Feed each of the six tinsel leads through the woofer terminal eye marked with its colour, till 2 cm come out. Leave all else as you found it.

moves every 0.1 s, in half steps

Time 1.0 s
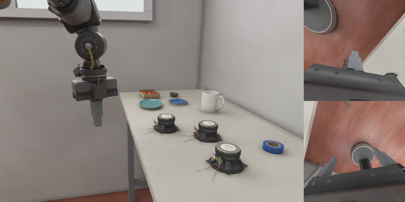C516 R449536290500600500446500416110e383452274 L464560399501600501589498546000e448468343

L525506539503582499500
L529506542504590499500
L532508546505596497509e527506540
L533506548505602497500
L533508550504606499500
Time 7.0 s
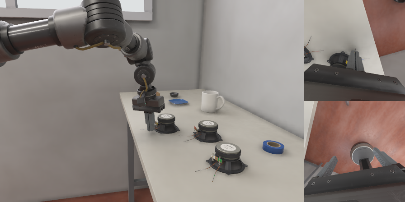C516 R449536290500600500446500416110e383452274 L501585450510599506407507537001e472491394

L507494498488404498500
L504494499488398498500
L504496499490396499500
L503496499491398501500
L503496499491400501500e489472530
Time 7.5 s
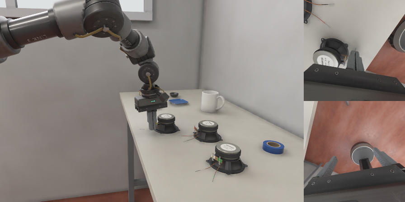C516 R449536290500600500446500416110e383452274 L503584450506600504410507457001e470484400

L500498500491398501500
L501498498493394502500
L498498499495388503500e485472533
L501498498495384503500
L499498497495388503500
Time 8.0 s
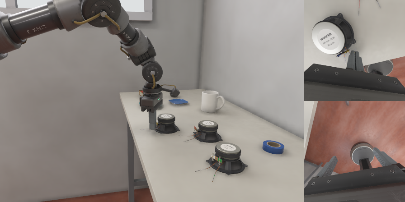C516 R449536290500600500446500416110e383452274 L503584449502600501478502403001e466477408

L499498497496402505500
L499498497499424504500
L500498500499448504500
L501498498499470502500
hold
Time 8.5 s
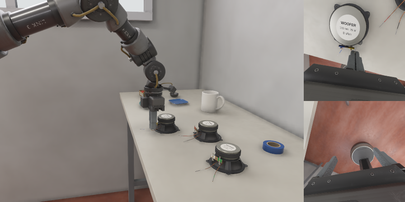C516 R449536290500600500446500416110e383452274 L503583449499600499533500406001e464475413

L498500499500496500500
hold
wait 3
L499500502
L498500506
L495500509500498500500
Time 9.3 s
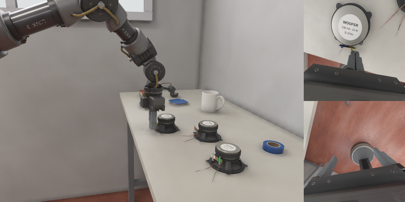C516 R449536290500600500446500416110e383452274 L502583450498600499537500407001e464475414

L494498513
L495498511
L495498509
hold
L499500502
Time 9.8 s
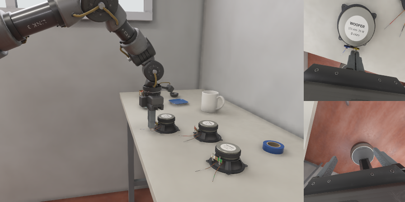C516 R449536290500600500446500416110e383452274 L501583452498600499537500407001e463475415

L502500501
L502500501
L502498501
L504498501
L504498501501500496500
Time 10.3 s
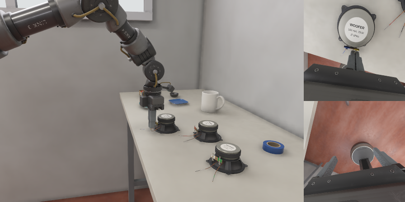C516 R449536290500600500446500416110e383452274 L502583452499600499537500407001e464475416

L504500501502500492500
L504500501505500489500
L506500502506500487500
L506500502506500487500
L505500504504500489500
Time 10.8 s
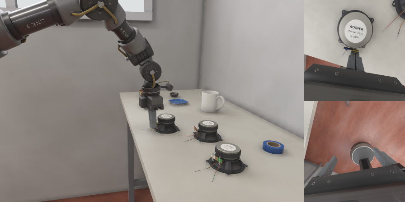C516 R449536290500600500446500416110e383452274 L503583453507600503537500407001e464474413

L503498503503500490500
L504498501502500492500
hold
L502500501503500499508
L500500500
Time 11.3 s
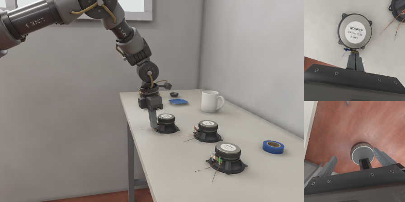C516 R449536290500600500446500416110e383452274 L504583453512599505537500407005e463473412

hold
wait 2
L498498499
L496496499
L496494499
L492496498501500498500
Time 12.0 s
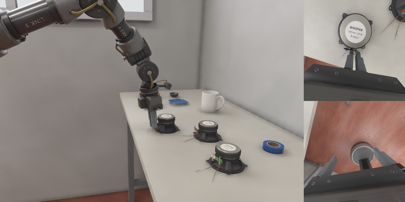C516 R449536290500600500446500416110e383452274 L504583453512599505537500407008e463472411

L487500496503500490500e493484496
L483502495506500481500
L480504492510500474500
L482502492510500474500
L485502493508500482500
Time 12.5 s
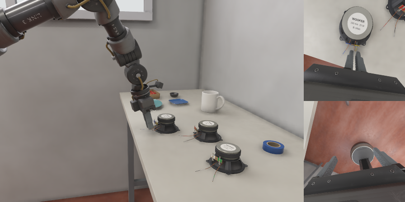C516 R449536290500600500446500416110e383452274 L500583452526596510537500407008e462469408

hold
L498502499501500496500
hold
hold
hold
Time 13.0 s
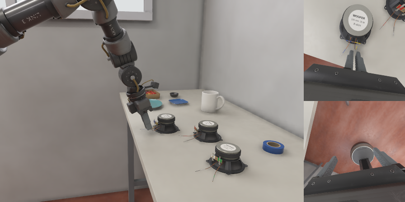C516 R449536290500600500446500416110e383452274 L499584451530594512537500407008e462468408

L502502501499500502500
L504506501499498504500
L506512502498498508500
L506514502498496508500
L506512502498496508500
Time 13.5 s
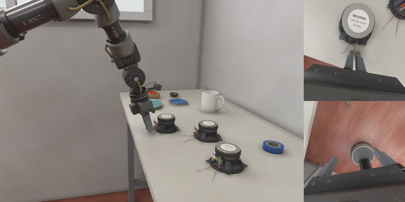C516 R449536290500600500446500416110e383452274 L500586452527596511538500408008e463470408

L504510501498498506500
L502504501499500504500
L500502500
hold
L500500500500500500497
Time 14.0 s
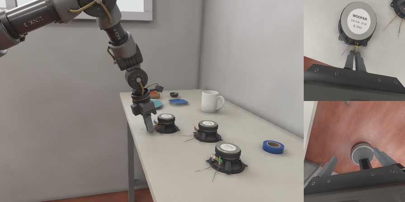C516 R449536290500600500446500416110e383452274 L501587452524597510539500408008e464472409

hold
hold
L500498500
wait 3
L502498501496500505500
L506496502495500511500
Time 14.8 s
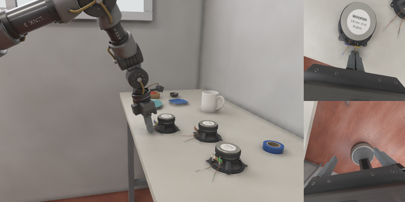C516 R449536290500600500446500416110e383452274 L501587452522597509539500408001e464472409

L507494504492502518500
L509494505491502522500
L509494505491502522500
L509494505491502522500
L508496502492502518500
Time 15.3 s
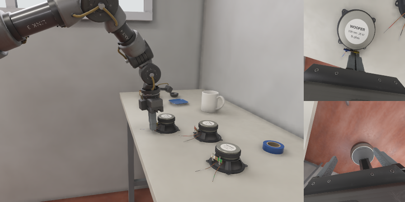C516 R449536290500600500446500416110e383452274 L503585453505600502538500407001e464475414

L506496502493502515500
hold
L500498500499500502508
hold
hold
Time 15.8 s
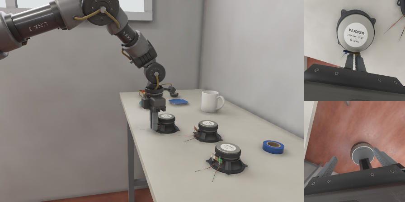C516 R449536290500600500446500416110e383452274 L504585453500600500538500407009e464477416

L500500500
L500500500
L500496500501500496500
L498488499503500490500
L496484499507500485500
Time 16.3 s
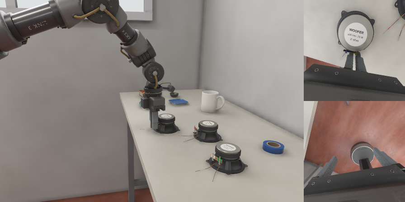C516 R449536290500600500446500416110e383452274 L504584453504600501538500407009e464476416

L492484498508500480500
L487492494510500474500
L483500493511500470500
L480504492511500472500
L482504492510500476500
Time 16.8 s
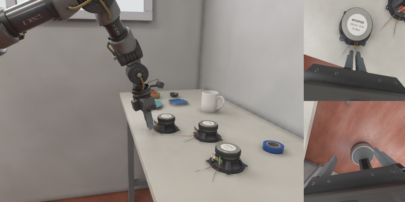C516 R449536290500600500446500416110e383452274 L500583452525596510537500407009e463470408

L487502496507500483500
L492502498
hold
hold
hold
hold
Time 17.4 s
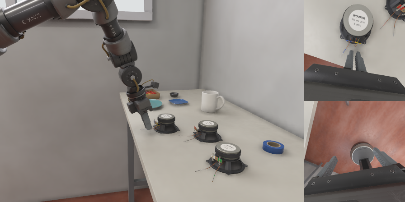C516 R449536290500600500446500416110e383452274 L499584451530595512537500407009e463469407

L500498500498492499500e495494509
L499498502492480498500e493492515
L497496503486462498500
L494496506480444498491
L493494508473426498500
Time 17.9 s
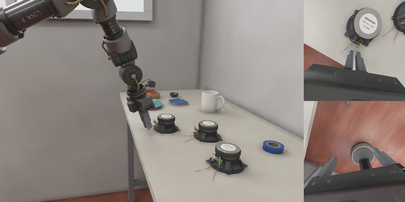C516 R449536290500600500446500416110e383452274 L498583452528595511562490422009e461467410

L493494508471414499500e478482543
L493492510469402499500
L492494512467394498500
L492494512468390501500
L492494512468386501509
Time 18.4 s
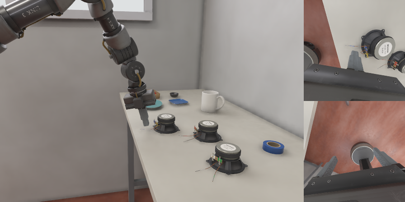C516 R449536290500600500446500416110e383452274 L497582455522597506598478498000e456463421

L495494511470390501500e472490550
L493494510474394502500e471492552
L493496508476404503500
L496496507480414502500
L498502508482422503500
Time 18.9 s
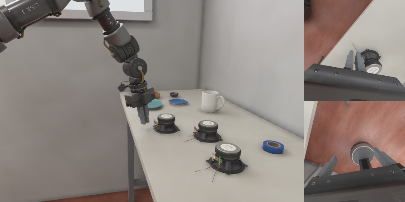C516 R449536290500600500446500416110e383452274 L495581457517598502568486572008e450462432

L498506506486428504500
L498510506486430504500e500512513
L498514506489432503500e503514509
L498516506489438503500e502516515
L499516504491446501500
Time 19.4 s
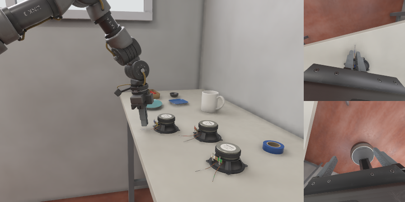C516 R449536290500600500446500416110e383452274 L495584459514599500520497598008e449465436

L499512502493460502500
L499510502496472501500
L499504502497484501500
L500502500498492499500
hold
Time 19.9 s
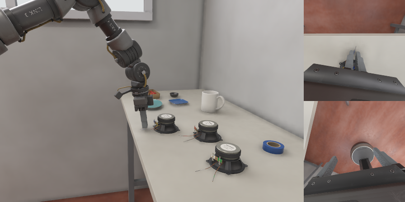C516 R449536290500600500446500416110e383452274 L495585459513599500502500600008e448467439

hold
hold
L500502500500502500500
L501506498
L499510497500504500500
L499512497
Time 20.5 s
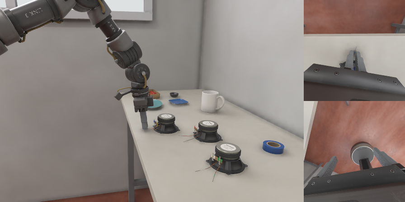C516 R449536290500600500446500416110e383452274 L495587459513599499503500600008e449468439

L498510499
L500508500
hold
hold
hold
L500502500500500500497
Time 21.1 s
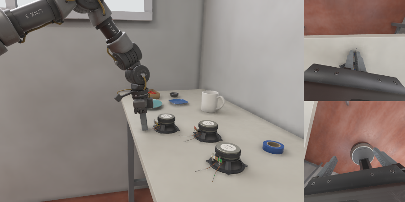C516 R449536290500600500446500416110e383452274 L495588459513599499504500600008e449469439

hold
hold
hold
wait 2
L502498501502508501500
L506494502502516501500
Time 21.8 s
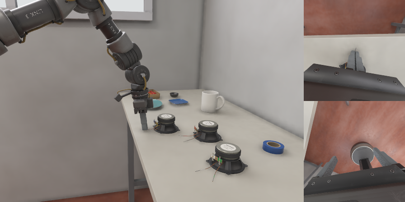C516 R449536290500600500446500416110e383452274 L495588459513599500504500600001e449469439

L510490503504528499500
L510486503504540499500
L508486502506552500500
L505488504508564502500
L505492504510578503500
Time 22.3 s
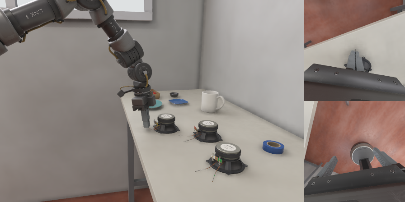C516 R449536290500600500446500416110e383452274 L497585459513599499539496592001e451468435

L505494504511592504500
L506494502511602505500
L506492502511608505500
L502494501508610507500
L502496501509606505500
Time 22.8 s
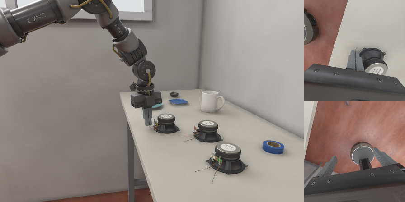C516 R449536290500600500446500416110e383452274 L498584460508600500591493541001e457471427

L500498500506608506500e518518474
L500498500505610506500
L498498499505614506500
L498498499503616505500
L501498498503610505500
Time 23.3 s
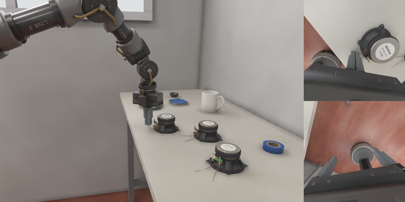C516 R449536290500600500446500416110e383452274 L498583460502600500583498444001e462476420

L498498499501598504500
L498498499501576504500
L498498499499552504500
L500500500499530502500
hold
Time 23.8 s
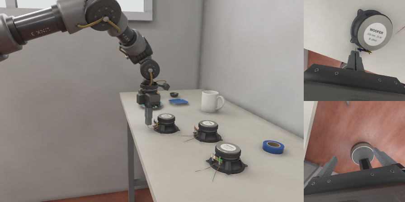C516 R449536290500600500446500416110e383452274 L498583460498600499539500408001e465480416

L500500500500504500500
hold
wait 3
L501500498
L501500496
L502498492500502500500
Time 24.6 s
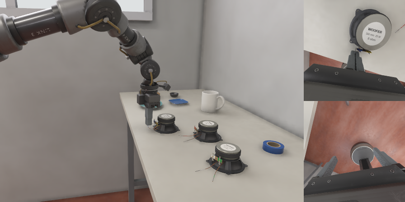C516 R449536290500600500446500416110e383452274 L499583460498600499538500407001e465480416

L504498489
L504498489
L502500492
L501500496
hold
L501498498
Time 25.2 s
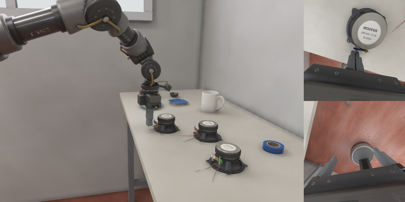C516 R449536290500600500446500416110e383452274 L499583458498600499537500407001e466480415

L502498501
hold
L504500501
L504500501501500496500
L504500501502500492500
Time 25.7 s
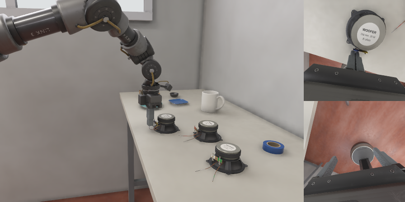C516 R449536290500600500446500416110e383452274 L500583458499600500537500407001e466480415

L504498501504500489500
L504498501504500487500
L506498502506500487500
L505500504506500487500
L506500502505500489500
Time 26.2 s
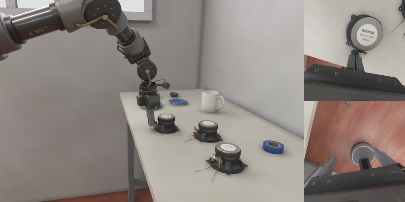C516 R449536290500600500446500416110e383452274 L501583458509600503537500407001e466479411

L504498501502500492500
L502498501501500496500
L500500500501500498508
hold
hold
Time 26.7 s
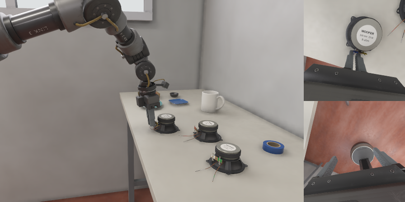C516 R449536290500600500446500416110e383452274 L502583459512599505537500407009e466478410

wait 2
L498498499
L496496499
L496494499
L495496496501500498500
L489500495503500490500
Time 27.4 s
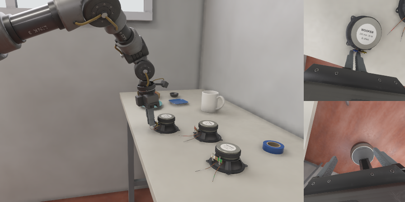C516 R449536290500600500446500416110e383452274 L501583458513599505537500407009e466478410

L482502492508500482500
L479504493510500476500
L481502494510500476500e498486480
L487502496508500482500e499490491
L492502498
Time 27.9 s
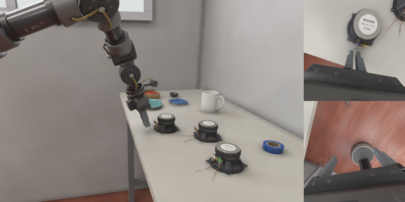C516 R449536290500600500446500416110e383452274 L497583457529595511537500407009e466475405

L496502499501500496500
hold
hold
L500498500
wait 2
L502504501499502502500
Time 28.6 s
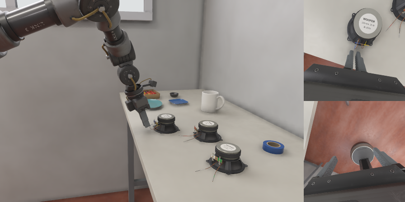C516 R449536290500600500446500416110e383452274 L497583457530595512537500407009e466475405

L503506503499504504500
L505512504498506508500
L505514504498506508500
L506514502498506508500
L506510502498506506500
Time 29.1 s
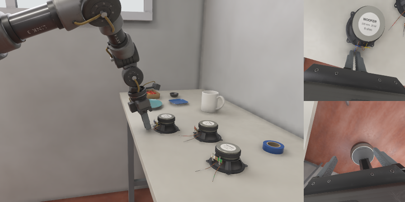C516 R449536290500600500446500416110e383452274 L498586458526596509532500405009e467477407

hold
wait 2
L498498499500500500497
hold
L500500500
hold
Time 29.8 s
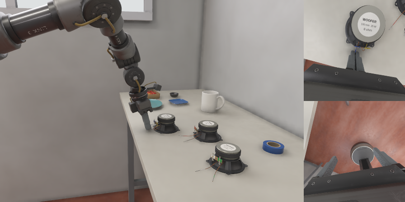C516 R449536290500600500446500416110e383452274 L499587458525597508531500405002e467478408

hold
hold
L502498501498498506500
L504496501494496513500
L508494502492496518500
L510492503491496522500
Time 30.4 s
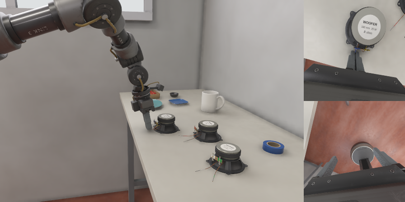C516 R449536290500600500446500416110e383452274 L499586458518598506533499406002e467479409

L510492503493496523500
L510494503493494523500
L508496500494496519500
L506498502496496513500
L504498501498498508500
